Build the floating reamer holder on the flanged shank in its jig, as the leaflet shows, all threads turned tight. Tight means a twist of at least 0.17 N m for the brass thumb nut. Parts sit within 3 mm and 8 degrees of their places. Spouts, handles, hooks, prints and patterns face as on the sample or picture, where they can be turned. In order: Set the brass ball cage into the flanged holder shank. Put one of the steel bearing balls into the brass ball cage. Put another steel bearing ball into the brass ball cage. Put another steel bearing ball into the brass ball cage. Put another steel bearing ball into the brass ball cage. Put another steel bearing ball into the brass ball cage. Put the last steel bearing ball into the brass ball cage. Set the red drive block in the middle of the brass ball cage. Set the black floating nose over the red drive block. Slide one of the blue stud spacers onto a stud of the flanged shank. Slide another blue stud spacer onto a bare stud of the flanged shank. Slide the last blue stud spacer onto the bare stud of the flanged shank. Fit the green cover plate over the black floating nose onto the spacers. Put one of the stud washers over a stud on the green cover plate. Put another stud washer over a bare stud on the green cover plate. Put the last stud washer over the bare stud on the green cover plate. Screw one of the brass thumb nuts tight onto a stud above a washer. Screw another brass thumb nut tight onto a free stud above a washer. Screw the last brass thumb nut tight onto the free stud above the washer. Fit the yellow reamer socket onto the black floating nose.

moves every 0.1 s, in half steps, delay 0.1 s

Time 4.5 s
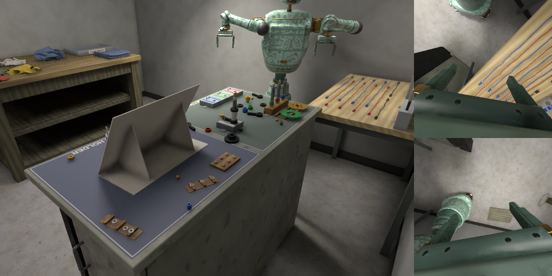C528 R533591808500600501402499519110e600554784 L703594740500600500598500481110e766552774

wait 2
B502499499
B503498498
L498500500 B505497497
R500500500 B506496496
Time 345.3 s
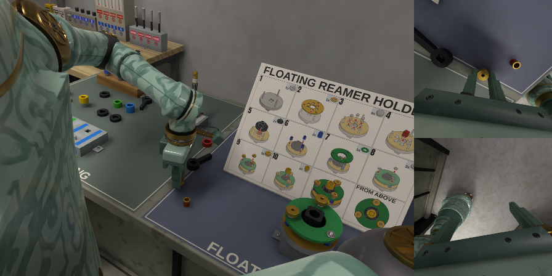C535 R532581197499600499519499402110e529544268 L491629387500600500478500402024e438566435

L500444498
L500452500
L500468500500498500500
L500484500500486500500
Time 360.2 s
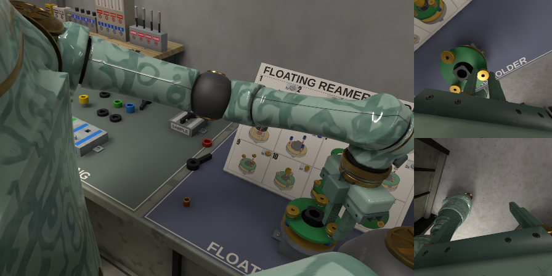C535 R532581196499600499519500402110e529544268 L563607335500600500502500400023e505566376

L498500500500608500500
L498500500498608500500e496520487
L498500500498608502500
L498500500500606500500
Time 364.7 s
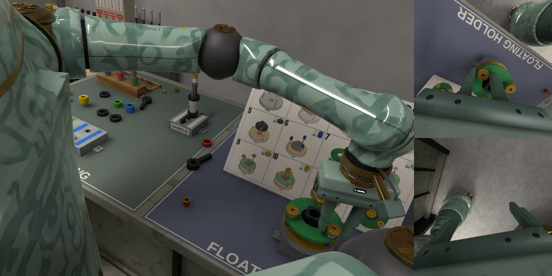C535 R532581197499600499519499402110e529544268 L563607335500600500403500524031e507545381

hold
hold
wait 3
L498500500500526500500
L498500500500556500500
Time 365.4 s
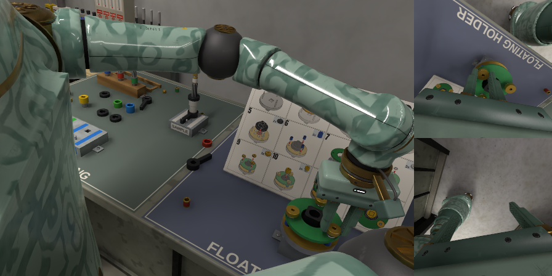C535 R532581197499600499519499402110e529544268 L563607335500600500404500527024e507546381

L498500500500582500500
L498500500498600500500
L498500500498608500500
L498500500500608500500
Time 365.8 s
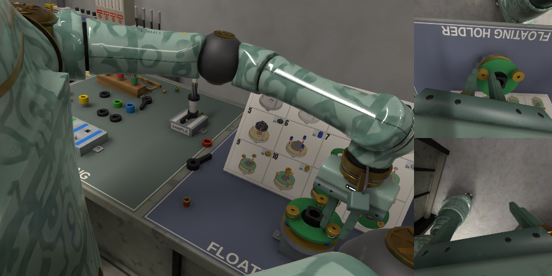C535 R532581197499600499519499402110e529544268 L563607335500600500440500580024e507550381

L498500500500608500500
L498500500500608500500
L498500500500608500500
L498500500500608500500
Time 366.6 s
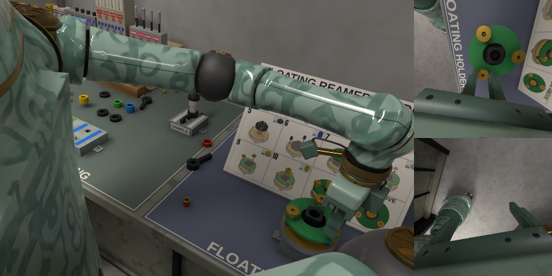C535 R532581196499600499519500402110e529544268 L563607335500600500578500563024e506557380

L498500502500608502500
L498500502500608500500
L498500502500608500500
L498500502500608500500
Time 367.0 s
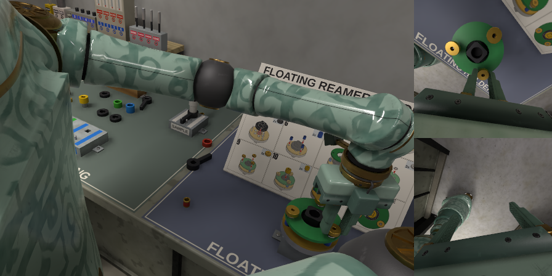C535 R532581196499600499519500402110e529544268 L563607335500600500597500477024e505561378

L498500502500608500500
L498500502500608500500
L498500502500608500500
L498502502500608500500e496522487
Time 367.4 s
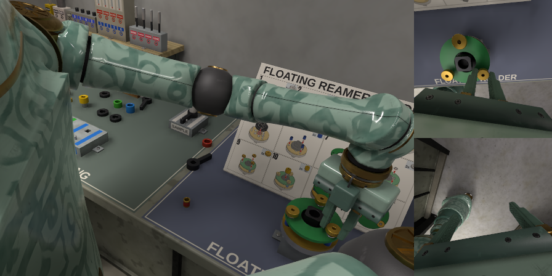C535 R532581196499600499519499402110e529544268 L563607335500600500550500413024e505564377

L498502500500608500500
L498502500498608500500
L498502500498608500500
L498502500500608500500
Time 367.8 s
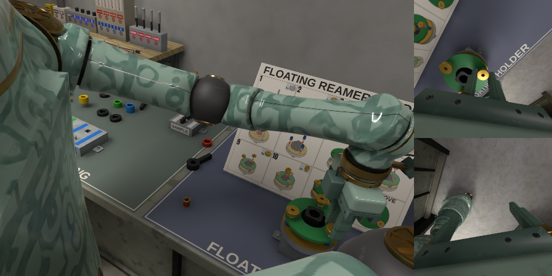C535 R532581197499600499519499402110e529544268 L563607335500600500471500404024e504568375

L498502500500610500500
L498502500500606502500
L498502500500590502500
L498502500500568500510
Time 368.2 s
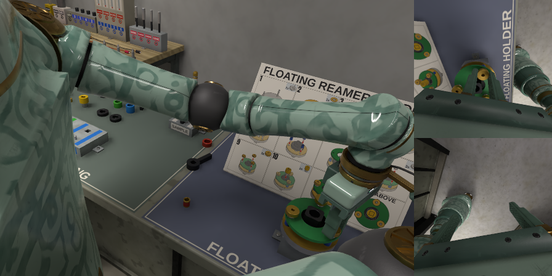C535 R532581197499600499519499402110e529544268 L563607335500600500411500454024e504570373

L498502500498538500508
hold
L498498500500502500500
hold
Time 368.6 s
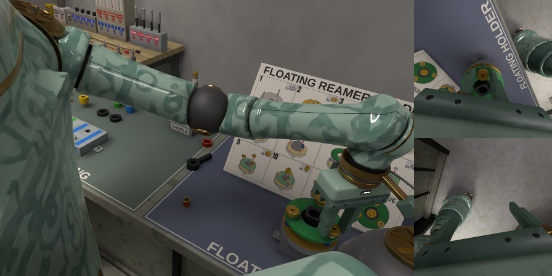C535 R532581197499600499519499402110e529544268 L563607335500600500403500476032e503571373

hold
L500498500
hold
hold
L498500500500472500500
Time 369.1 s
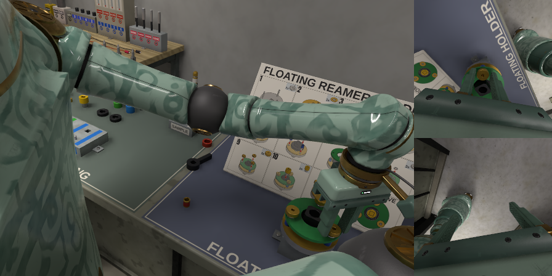C535 R532581197499600499519499402110e529544268 L563607335500600500403500477032e503571372

L498500500500442500500
L500498500500418500500
L500498500500402500500
L498498500500394500500e503492506
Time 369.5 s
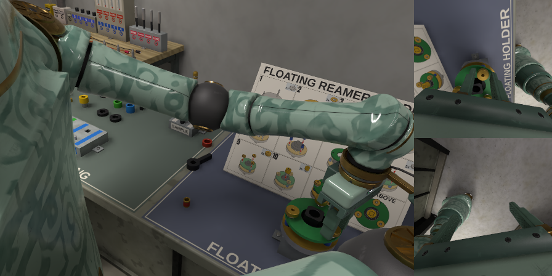C535 R532581197499600499519499402110e529544268 L563607335500600500431500427032e504569374

L498498500500392500500
L500498500500390500500
L500498502502392500500
L500498502502392500500
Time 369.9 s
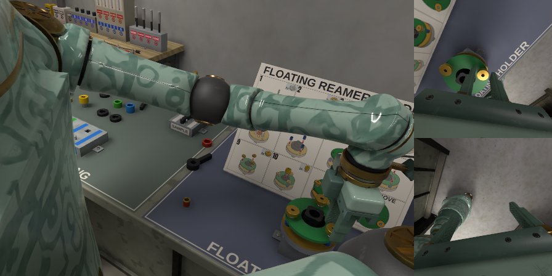C535 R532581197499600499519499402110e529544268 L563607335500600500496500400032e504567375

L498500500500392500500
L498500500500392500500
L498498500500392500500
L500498500500392500500
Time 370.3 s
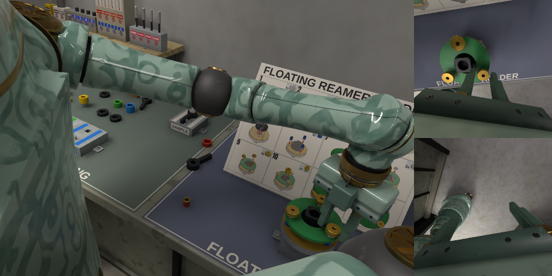C535 R532581197499600499519499402110e529544268 L563607335500600500577500436032e505563378

L500498500500392500500
L498498500500392500500
L498498500500392500500
L500498500500392500500
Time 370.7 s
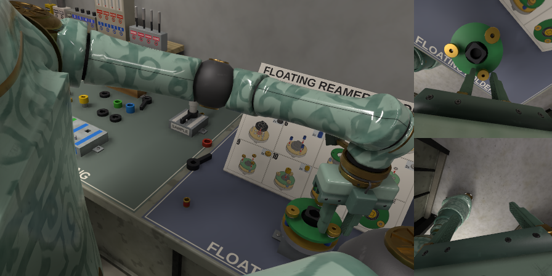C535 R532581197499600499519499402110e529544268 L563607335500600500599500512032e506559379

L500498500500392500500
L498498500500392500500
L498498500500392500500
L500498500500392502500e502490500
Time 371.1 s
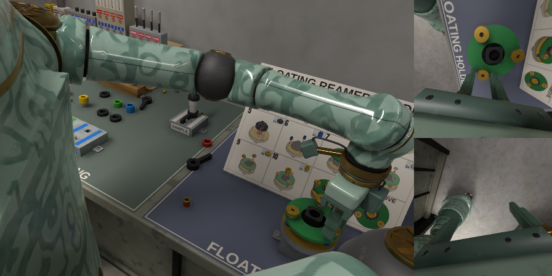C535 R532581197499600499519499402110e529544268 L563607335500600500559500581032e506555381

L500500500500392502500
L498500500500392500500
L498498500500392500500
L498498500500392500500
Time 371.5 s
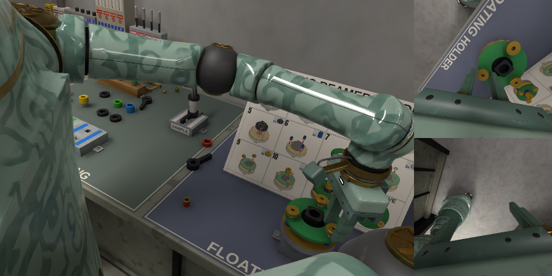C535 R532581197499600499519499402110e529544268 L563607335500600500481500598032e507552381

L500498500500392500500
L500498500500392500500
L500498500500394500500
L498498500500410500500
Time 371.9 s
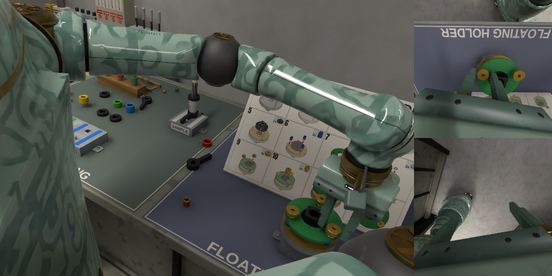C535 R532581197499600499519499402110e529544268 L563607335500600500416500554032e507548381

L498498500500430500500
L498498500500462500500
hold
hold
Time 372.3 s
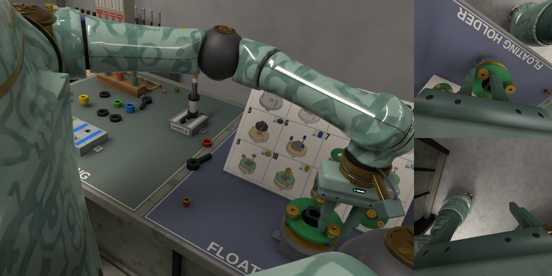C535 R532581197499600499519499402110e529544268 L563607335500600500403500524032e507546381

L500500500500500500468
hold
hold
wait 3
L500500500500528500500
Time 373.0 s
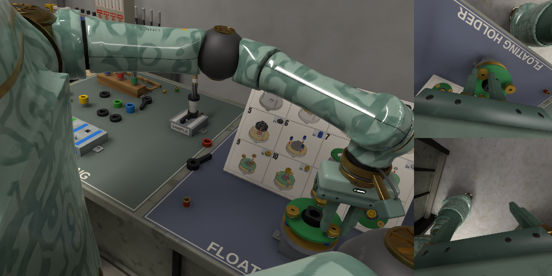C535 R532581197499600499519499402110e529544268 L563607335500600500403500523024e507546381

L498500500500558500500
L498500500500582500500
L498500500500600500500
L498500500500606500500
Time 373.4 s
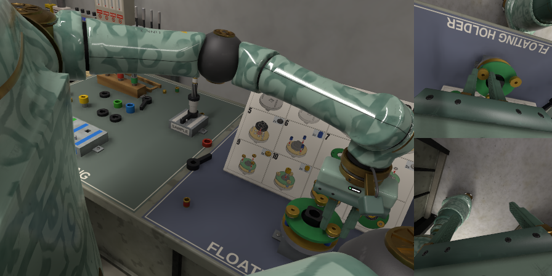C535 R532581197499600499519499402110e529544268 L563607335500600500425500566024e507549381

L498500500500608500500
L498500500500608500500
L498500500500608500500
L498500500500608500500
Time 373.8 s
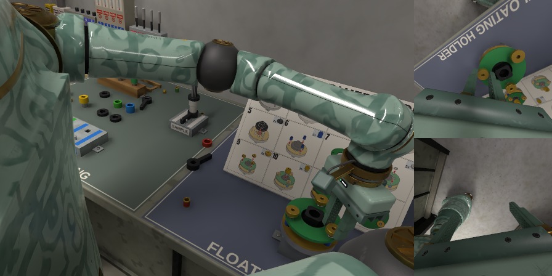C535 R532581197499600499519499402110e529544268 L563607335500600500496500600024e507553381

L498500500500608502500
L498500500500608502500
L498500502498608500500
L498500502498608500500
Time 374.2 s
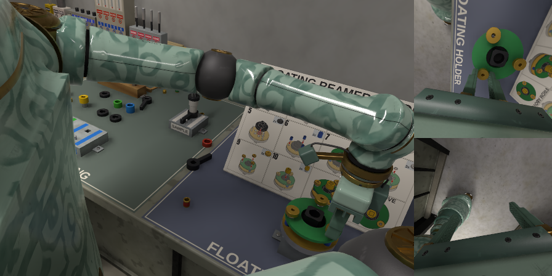C535 R532581197499600499519499402110e529544268 L563607335500600500570500571024e506557380

L498500502500608500500
L498500502500608500500
L498500502500608500500
L498500502500610500500
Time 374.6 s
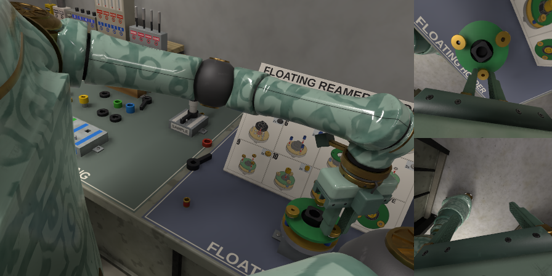C535 R532581196499600499519500402110e529544268 L563607335500600500600500508024e506560379

L498500502500608500500
L498500500500608500500
L498500500500608500500
L498500502500608500500
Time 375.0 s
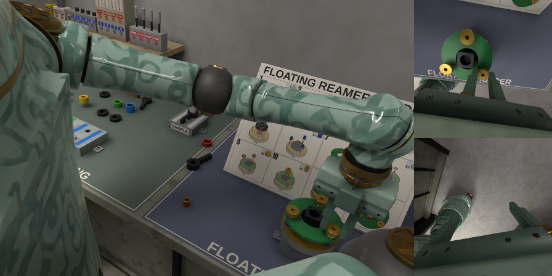C535 R532581197499600499519499402110e529544268 L563607335500600500567500425024e505564377

L498500502500608500500
L498500502500608500500
L498500500498610500500
L498502500498608500500
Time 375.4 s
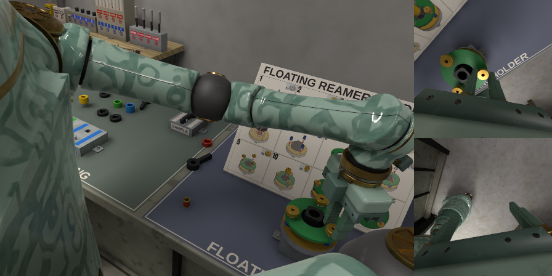C535 R532581197499600499519499402110e529544268 L563607335500600500491500400024e504567376

L498502500500608500500e496518485
L498502500500608502500
L498502500500606502500
L498502500498590500500
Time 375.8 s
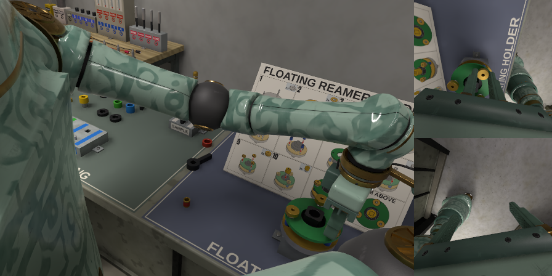C535 R532581197499600499519499402110e529544268 L563607335500600500422500438024e504570373

L498502500498570500510
L498502500500540500507
hold
hold
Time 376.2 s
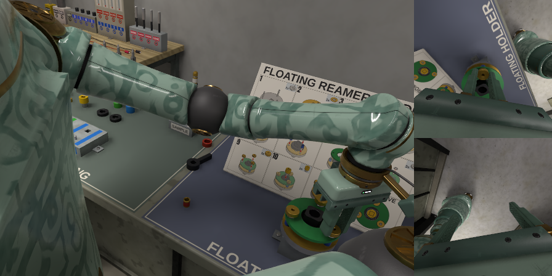C535 R532581197499600499519499402110e529544268 L563607335500600500403500477024e503571372

hold
hold
hold
hold
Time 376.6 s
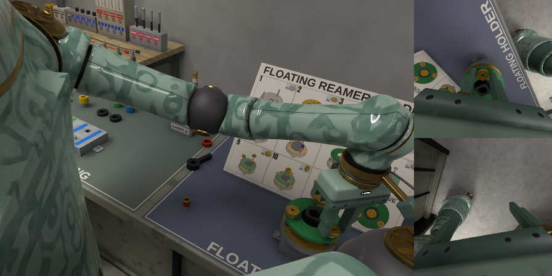C535 R532581197499600499519499402110e529544268 L563607335500600500403500477031e503571372

L498496500500472500500
L500498500500442500500
L500498500500418500500
L500498500500400500500
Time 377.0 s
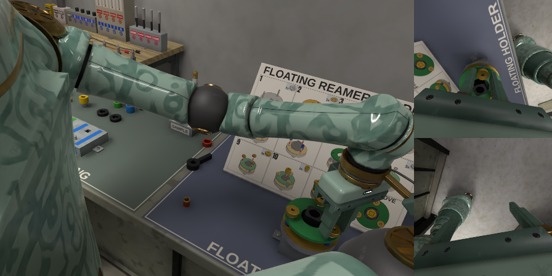C535 R532581197499600499519499402110e529544268 L563607335500600500413500450031e504570373

L498498502500392500500
L498498502500392500500
L500500500500392500500e501492504
L500500500500392500500
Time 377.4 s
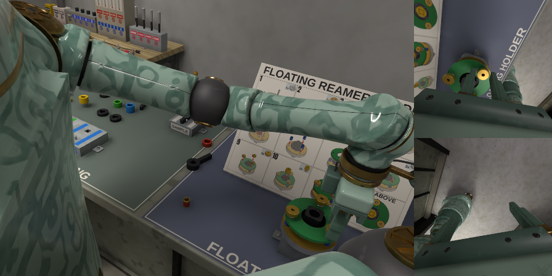C535 R532581197499600499519499402110e529544268 L563607335500600500476500403031e504567375

L498498498502392500500
L498498500502392500500
L500498500500392500500
L500498500500392500500
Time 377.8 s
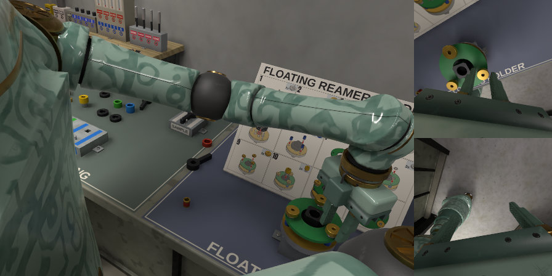C535 R532581197499600499519499402110e529544268 L563607335500600500555500416031e505564377

L498498500500392500500
L498498502500392500500
L500498502500392500500
L498498500500392500500
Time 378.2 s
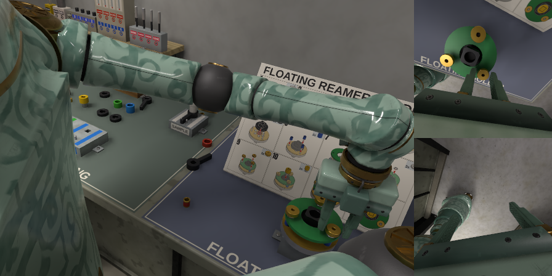C535 R532581197499600499519499402110e529544268 L563607335500600500598500482031e505560379

L498498498500392500500
L500500500500392500500
L500498500500392500500
L498498500500392500500
